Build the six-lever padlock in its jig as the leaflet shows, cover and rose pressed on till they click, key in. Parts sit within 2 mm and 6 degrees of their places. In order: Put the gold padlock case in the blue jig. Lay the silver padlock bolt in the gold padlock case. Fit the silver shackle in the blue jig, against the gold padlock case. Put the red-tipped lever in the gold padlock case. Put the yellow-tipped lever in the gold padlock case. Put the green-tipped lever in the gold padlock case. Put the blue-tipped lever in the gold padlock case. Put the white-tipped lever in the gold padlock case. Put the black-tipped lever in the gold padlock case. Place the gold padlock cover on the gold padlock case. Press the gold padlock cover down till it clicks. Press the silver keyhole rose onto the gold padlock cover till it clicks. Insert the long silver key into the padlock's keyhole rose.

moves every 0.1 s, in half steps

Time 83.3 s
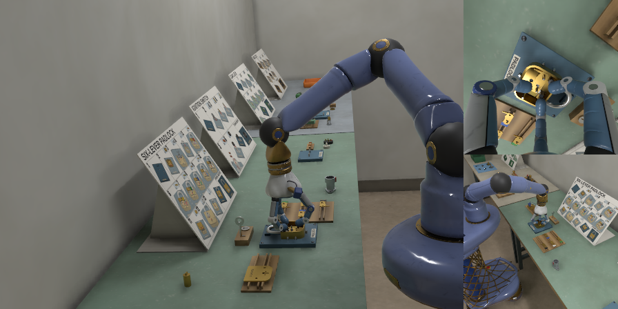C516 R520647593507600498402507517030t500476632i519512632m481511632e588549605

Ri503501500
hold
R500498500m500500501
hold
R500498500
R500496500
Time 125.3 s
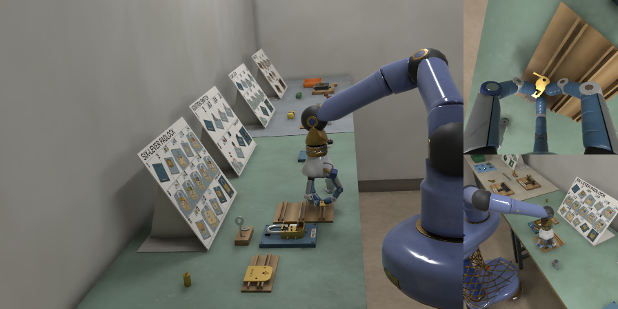C516 R546652640500600500401500517017t500483632i514509631m487508631e615558611

R500498500
hold
R500498500
R500496500
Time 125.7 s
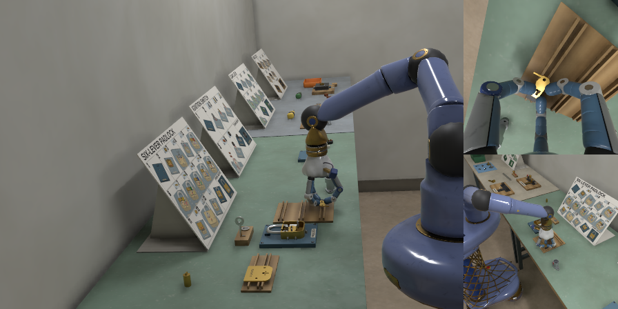C516 R546651640500600500401500517016t500483633i514509631m487508631e615558611

R500494500
R500488500
R500482500
R500484500
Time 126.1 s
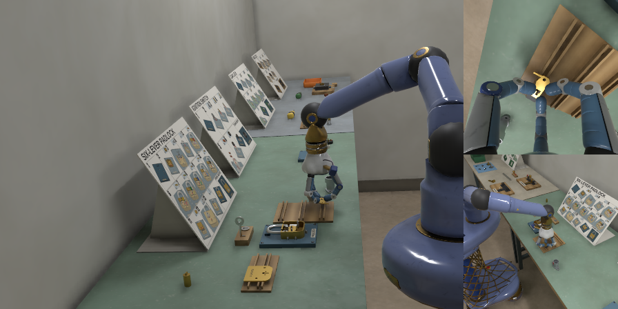C516 R546649640500600500401500517016t500483633i514509631m487508631e615557610

R500490500
R500494500
hold
hold
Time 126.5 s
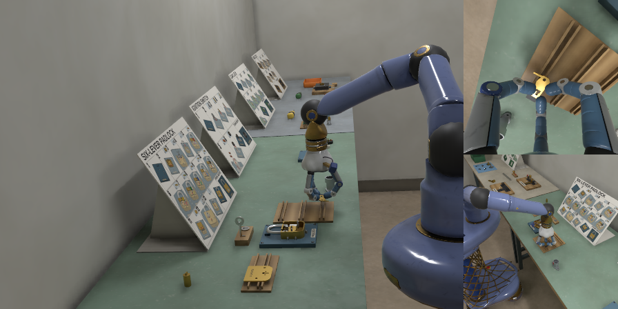C516 R546647640500600500401500517016t500483633i514509631m487508631e615556610

hold
R495490494499500498500
R490480485
R478480461499500496500
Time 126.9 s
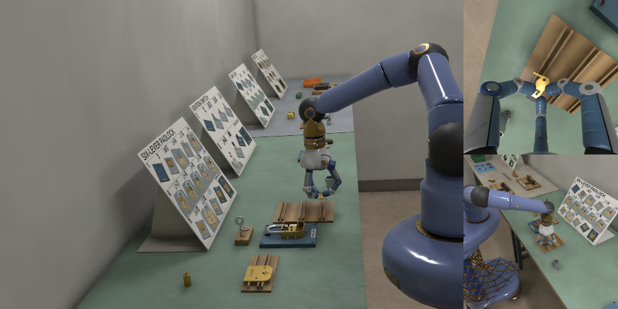C516 R544645637501600500401501517016t500483633i514509631m487508631e615555609

R465488438498500491500
R452496420497500490500
R446498410497500490500
R446498407497500490500
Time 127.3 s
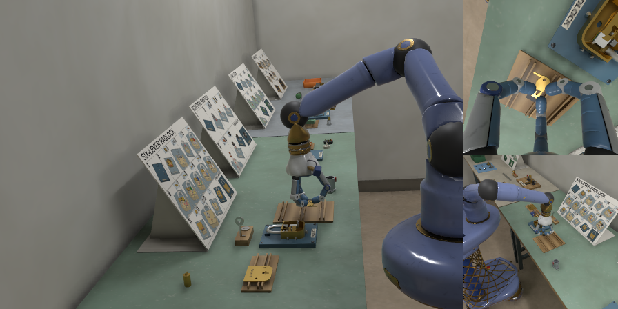C516 R534644619509600498402509517016t500483633i514509631m487508631e604551608

R449498410497500490500
R454498422498500491500e442502496
R460500429498500491500
R466500440498500494500
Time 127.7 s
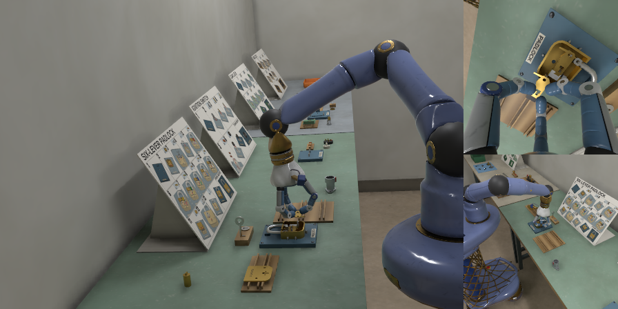C516 R525644602516599497403516517016t500483633i514509631m487508631e591550607

R471500449498500494500
R475500461
R481500471499498498500
R490502482
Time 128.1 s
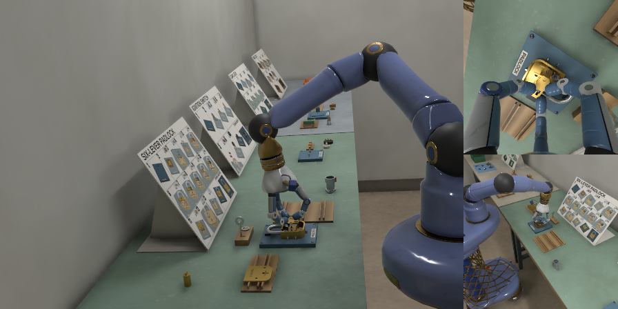C516 R520644594518598496403518516016t500483633i514509631m487508631e583550605

R497506490499500498500
hold
hold
hold
hold
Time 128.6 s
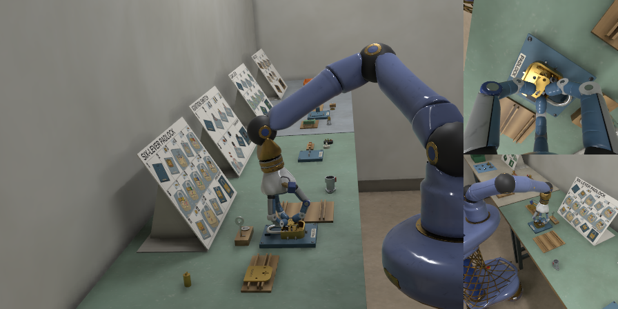C516 R520645593519598496403519516016t500483633i514509631m487508631e582551605

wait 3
R500506497
R501510494
R501510494
R500508497
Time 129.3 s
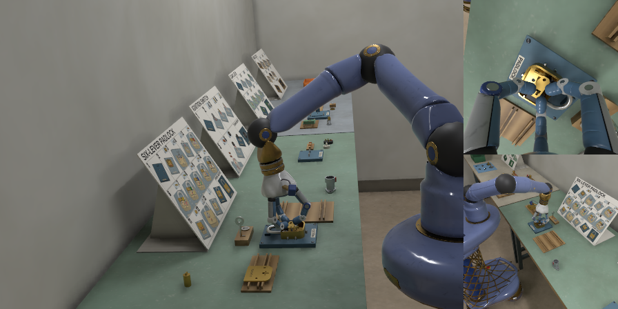C516 R520647593519598496403519516016t500483633i514509631m487508631e582552606

R500506500
R500506500
hold
hold
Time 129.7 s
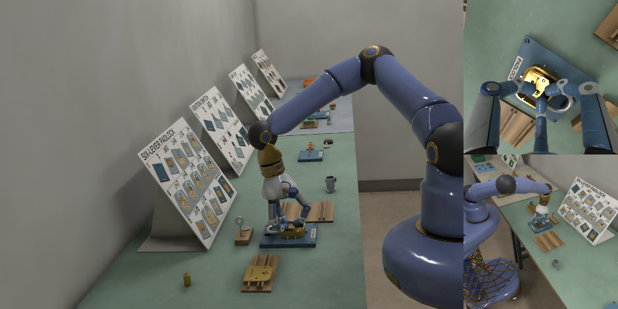C516 R520648592519598496403519516015t500483633i513508631m487508631e582552606

hold
Rt500501499
Rt500498499i503501501m497501500
R500498500t500494500i507503502m493503501
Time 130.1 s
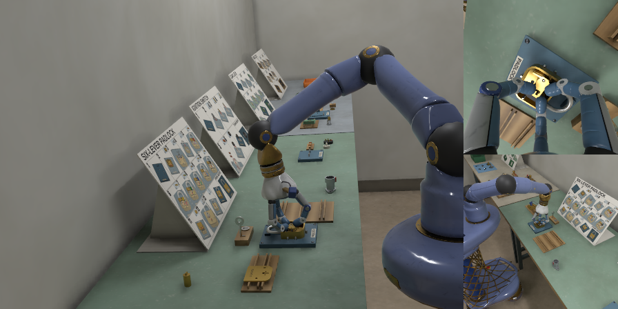C516 R520648592519598496403519516017t500482632i513508631m486509631e582552606

Rt500493501i508504502m492504502
Rt500495501i508504502m494503501
Ri507503502
Ri506503502
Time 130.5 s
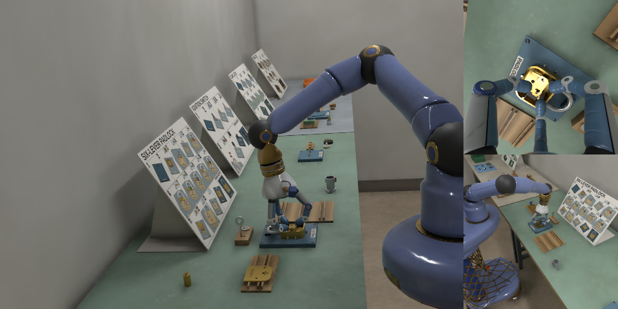C516 R520647592518598496403519516031t500476633i520511632m480512632e582552606

hold
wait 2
R500500500i503502502
R500498500
R500490500501500502500
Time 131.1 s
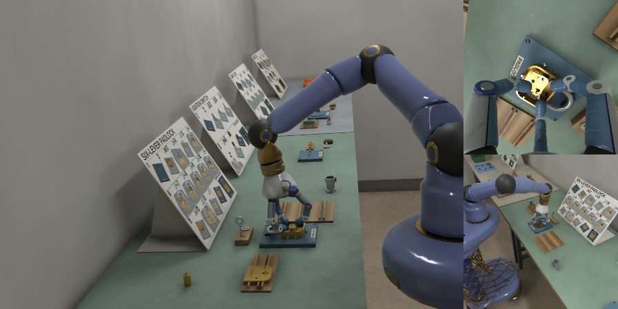C516 R520647593518598496403519516033t500476633i523513633m479512632e582552606

R500478500
R498468507503500510500i499500500
R496466517505500525500i497499499
R497472518504500527500
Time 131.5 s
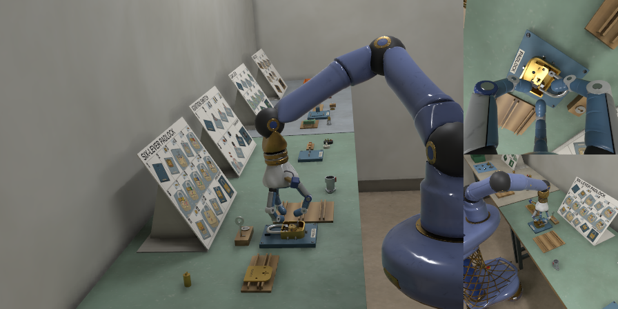C516 R520640595507600499402507517033t500476633i522513633m479512632e588547605

R497484515502500519500i498499499
R496494511502500509500
hold
hold
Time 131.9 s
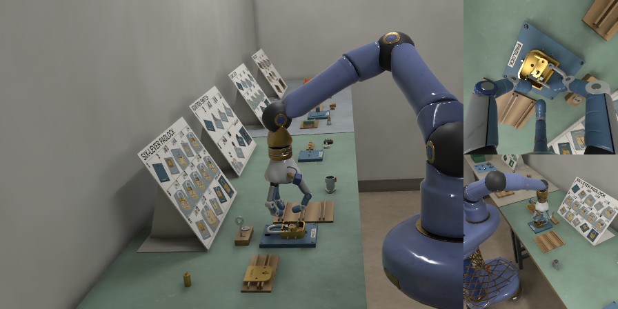C516 R519639597500600500401500517032t500476633i521512632m479512632e593545605

hold
R495496494501500504500t500494499i505503500m495503500
R490492485502500509500t500490503i510505505m490506505
R485492479502502512500t500487508i514508511m486508511
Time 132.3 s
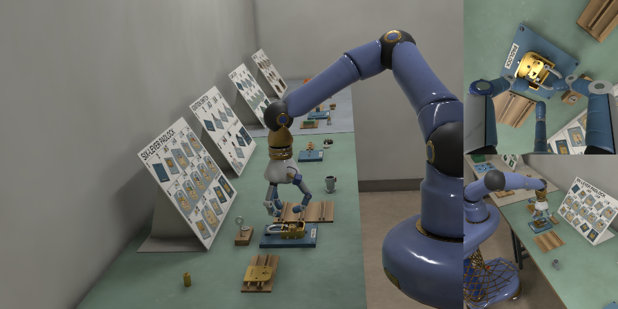C516 R517638595496600501402496517046t500469634i527516635m473515635e594544604

R481494474501502514500t500486513i511506512m488507512
R482496476501500514500t500490510i510506509m490506509
R488498482502500512500
R491502489
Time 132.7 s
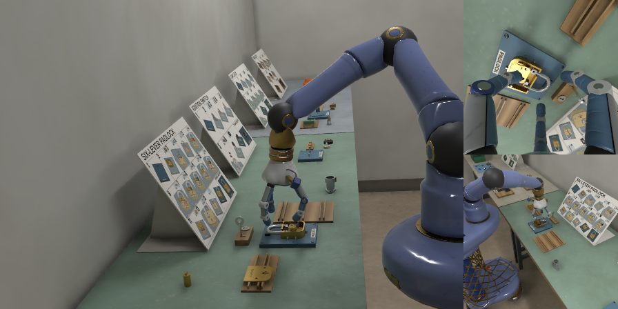C516 R514638590487599503402487517072t500457647i539523646m461523646e594542603

R496504495500500503500t500499500
R499506498t500498500
R500506500
hold
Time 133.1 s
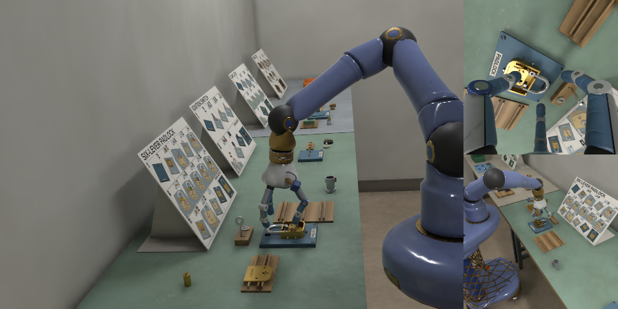C516 R513639590487599502402486517074t500456646i539523646m461523646e594543603

Rt500499500
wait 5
R501506502
R503512503
R501514502
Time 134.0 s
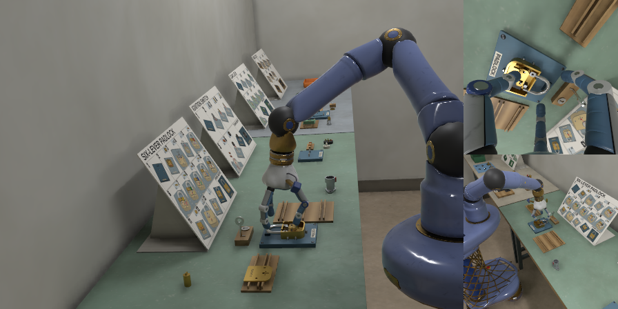C516 R514640590487599502402486517075t500455646i539523646m461523646e594543603

R500510500
hold
R498502501
hold
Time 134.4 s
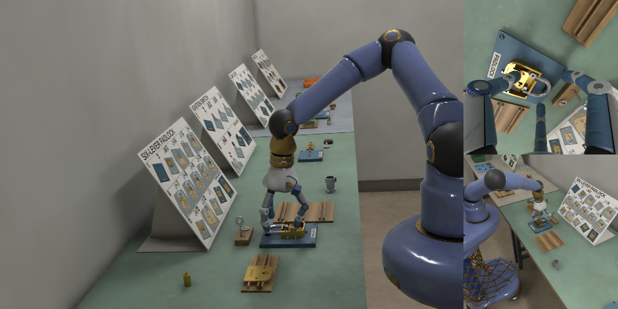C516 R513642590487599502402486517075t500455646i539523646m461523646e593544604

R497500500
R498498501
R498498501
R498500501
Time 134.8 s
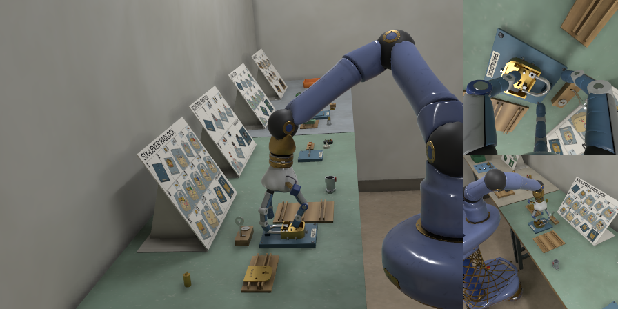C516 R513642591487599502402486517075t500455646i539523646m461523646e593544604

hold
hold
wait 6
R501498502
R504498505
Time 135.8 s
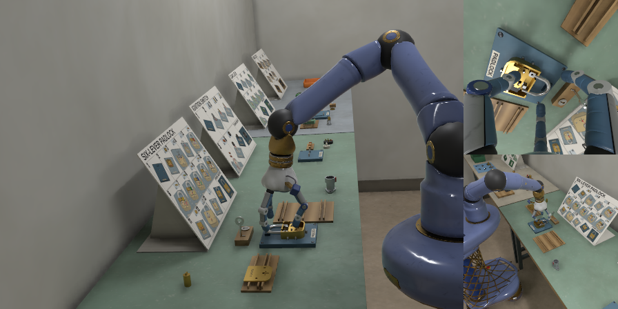C516 R513641591487599502402486517075t500455646i539523646m461523646e593544604

R508498509
R509500514
R507500518
R507502521
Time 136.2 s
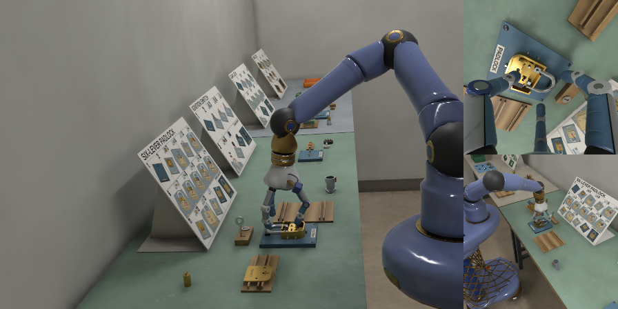C516 R515641594487599502402486517075t500455646i539523646m461523646e595544604

R505504519
R503504516
R500502510
R497502505
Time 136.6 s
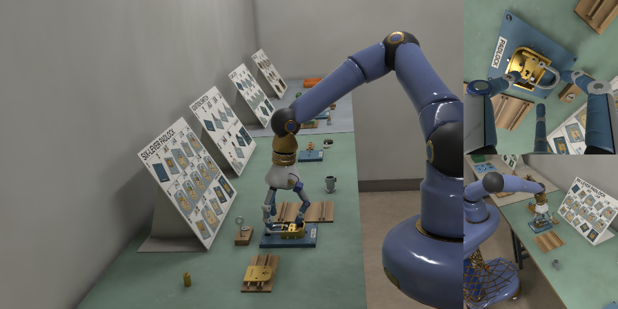C516 R515642597487599502402486517075t500455646i539523646m461523646e596545605

hold
R496500501
hold
R497500500
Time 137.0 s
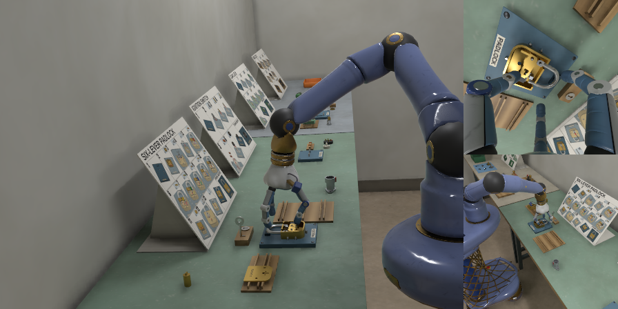C516 R514642597487599502402486517075t500455646i539523646m461523646e596546605

R497500500
R497500500
R497500500
hold
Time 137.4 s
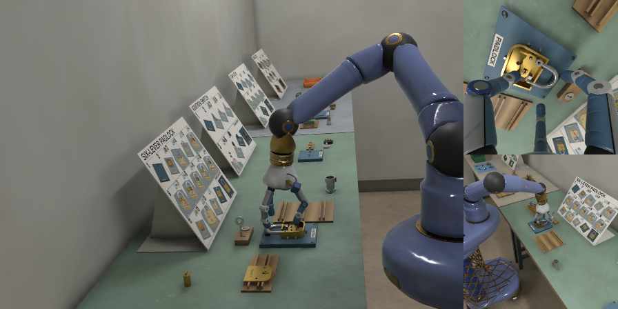C516 R514642597487599502402486517075t500455646i539523646m461523646e595546605

hold
R498498501
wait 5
R502498499
R506494498500502500500
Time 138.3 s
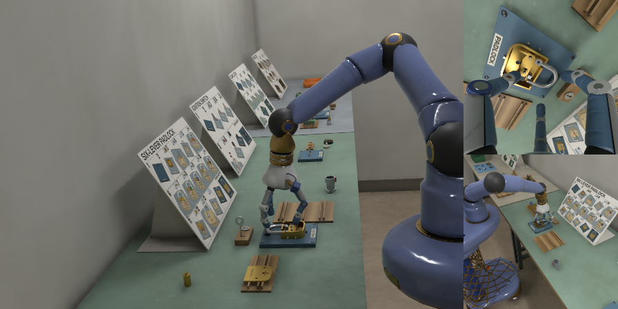C516 R514642597487599502402486517075t500455646i539523646m461523646e595546605

R506486498
R504482499499500496500
R512486498497500487500
R516492497496500480500
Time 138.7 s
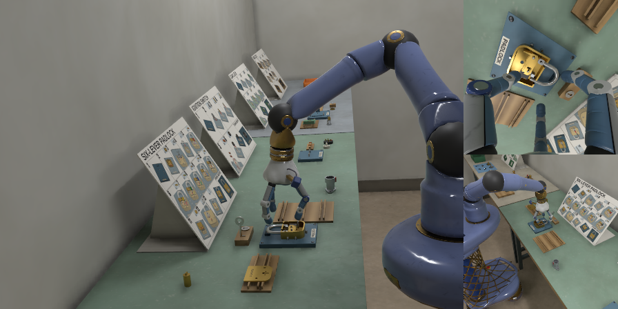C516 R516639597491600501402491518075t500455646i539523646m461523646e595544604

R513496497497500484500
R507498499500500490500
hold
R502500499500500497500
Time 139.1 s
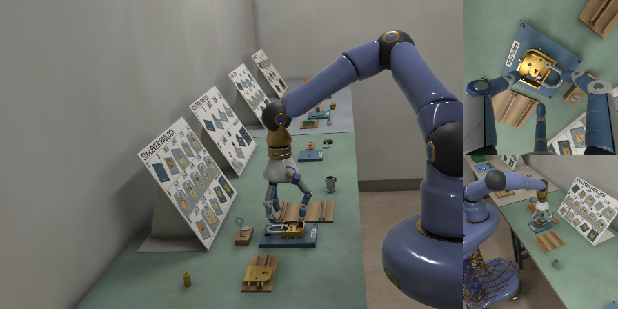C516 R518639597499600500402499518075t500455646i539523646m461523646e593544604

R502500499499500498500
hold
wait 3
Rt500498501i501501501m499501501
Rt500489503i509505503m491505503
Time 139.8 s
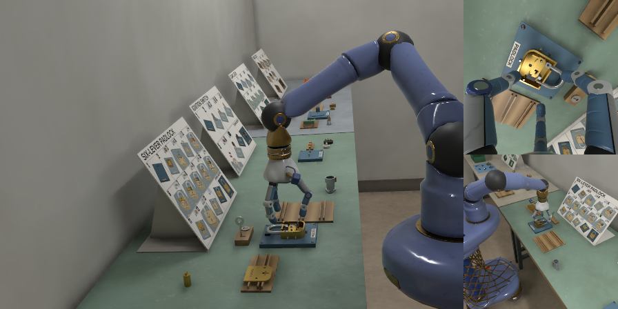C516 R518639597500600500402500518075t500455647i540523646m460523646e592545604

Rt500476503i520512503m480511503
Rt500471500i527515500m473515500
Rt500475497i523513497m477513497
Rt500485497m486508497
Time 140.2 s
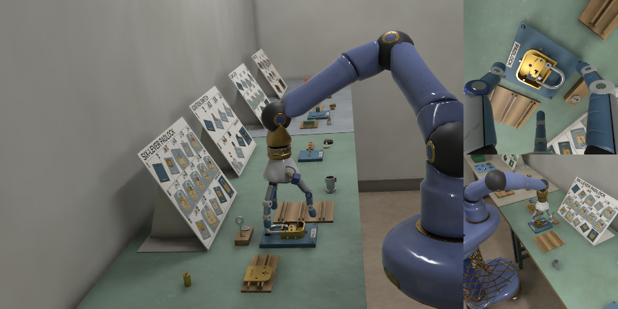C516 R518639597500600500402500518133t500425648i565537649m435537648e592545604

Rt500492498
hold
Rt500499500
R500498500t500506500i497498500m503499500
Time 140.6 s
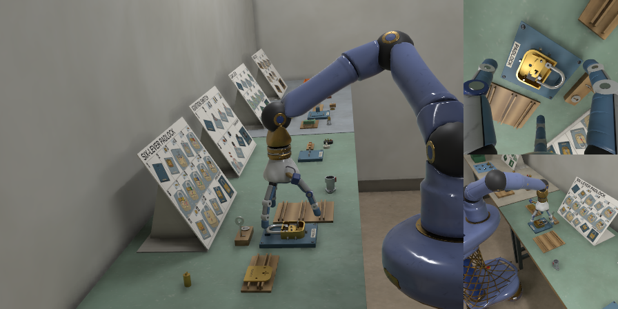C516 R518639597500600500402500518142t500417646i570541646m429541647e592545604

R499486496500494500500t500514500i492496500m508496500
R494476487500486500500i489494500m510494500
R484476462500476500500t500510500i490494500m510494500
R472480432500464500500t500506500i490494500m510494500e472500494
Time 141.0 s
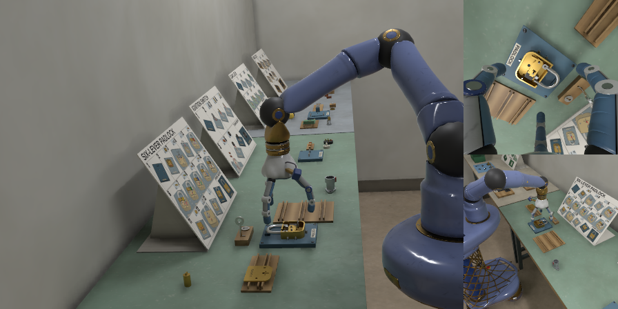C516 R516635593500600500400500508122t500431647i560535647m439535647e592543603

R465490410500456500500t500505500i490494500m510494500
R462498397500450500500t500505500i490494500m510494500
R457500391500448500500t500505500i490494500m510494500
R457498391499448498500t500507500i490494500m510494500
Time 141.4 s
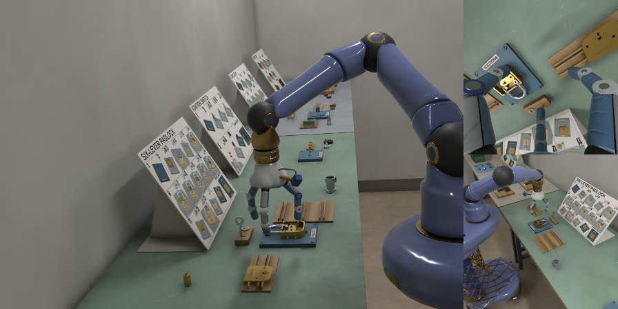C516 R508634571500600501404500472100t500438647i548528647m451528647e579544600

R458498389497448500500t500508500i496498500m509495500
R460502395498450501500t500509500i496498500m504498500
R465514407498454501500t500509500i497498500m503498500
R470524423500460500500t500508500m502499500e437532477
